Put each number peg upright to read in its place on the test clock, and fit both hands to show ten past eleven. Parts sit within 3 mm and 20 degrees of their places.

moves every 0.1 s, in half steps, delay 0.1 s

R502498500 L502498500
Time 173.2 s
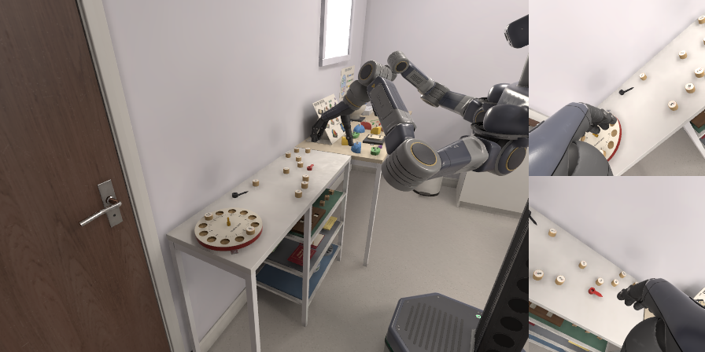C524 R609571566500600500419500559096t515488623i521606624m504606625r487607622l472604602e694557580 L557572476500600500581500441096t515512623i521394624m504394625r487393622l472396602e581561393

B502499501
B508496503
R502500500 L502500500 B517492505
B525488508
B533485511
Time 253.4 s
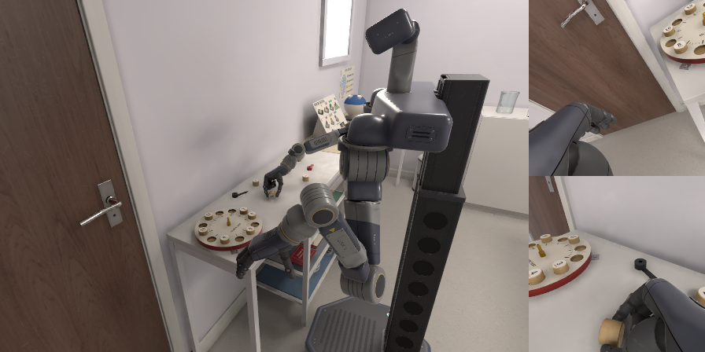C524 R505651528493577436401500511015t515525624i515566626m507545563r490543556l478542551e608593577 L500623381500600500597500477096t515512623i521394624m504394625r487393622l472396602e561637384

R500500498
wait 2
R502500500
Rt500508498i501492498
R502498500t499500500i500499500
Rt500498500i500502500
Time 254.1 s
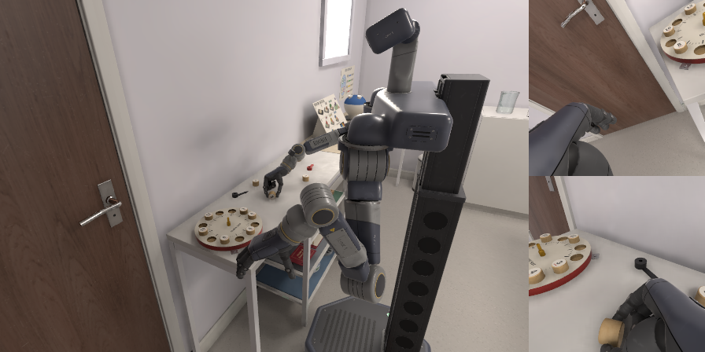C524 R505651528493577436401500511016t515525624i515566626m507545563r490543556l478542551e608592577 L500623381500600500597500477096t515512623i521394624m504394625r487393622l472396602e561637385

Rt500498500i500502500
hold
Ri500501500
hold
Rt500492500i500509500m500499503r500498502l500499502
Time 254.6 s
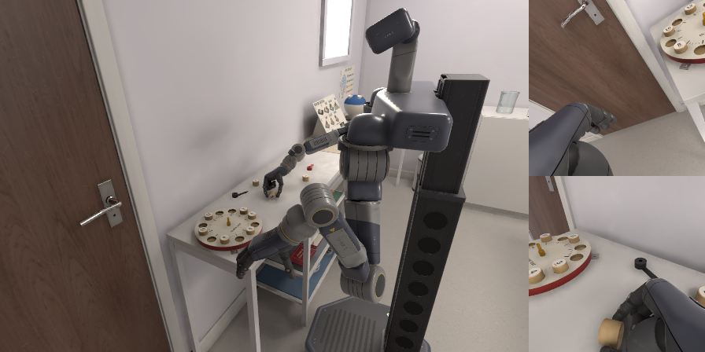C524 R505651528493577436401500511019t515522624i515569626m507545563r490543556l478542551e608592577 L500623381500600500597500477096t515512623i521394624m504394625r487393622l472396602e561637385

R500496498t500484500i500517500m500499507r500499504l501498503
Ri500517499m500498507r500498507l501498506
R502496500t500491500m500500506l500499503
R502492500m500500505r500500504
R502484500i500501500r500500502l500500502
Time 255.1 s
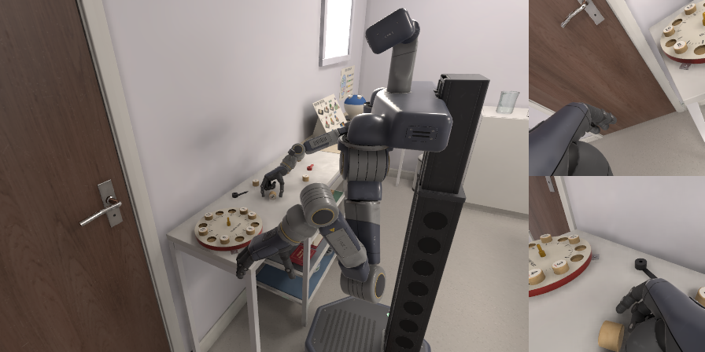C524 R505650528493577436401500511042t515507624i515586625m507543570r490541562l479540556e608592577 L500623381500600500597500477096t515512623i521394624m504394625r487393622l472396602e561637385

R502472500r500500502
R502456500
R502456498506500499500r500500502l500500502
R501470494520500498500r500499501
R499484492528500497500r500499501e450392516
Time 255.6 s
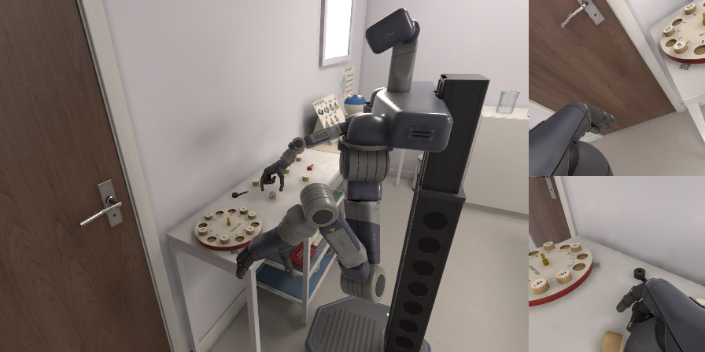C524 R505642528493579439401500511043t515507624i515587625m507543574r490541565l478540559e606580580 L500623381500600500597500477096t515512623i521394624m504394625r487393622l472396602e561637385

R499488494530500496500l501499501
R501488494530500496500
R501488492530500496500
R501488492530500496500
R501490494530500496500
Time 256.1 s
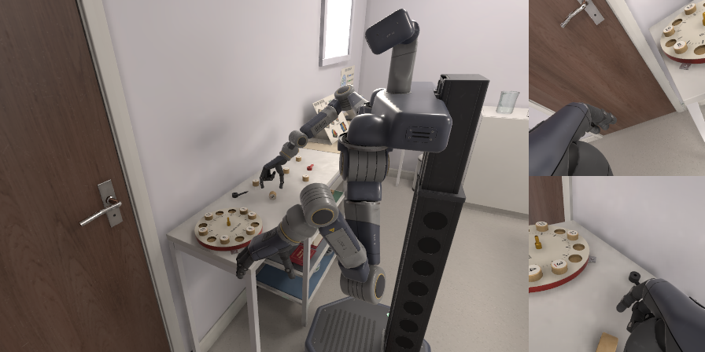C524 R505639528496592462401500511043t515507624i515587625m507543574r490540566l479539560e592554579 L500623381500600500597500477096t515512623i521394624m504394625r487393622l472396602e560637384

R502490496530500496500e473492491
R501490494530500496500e469490490
R499490494530500498500e466490488
R501490494530500496500
R501492494524500497500
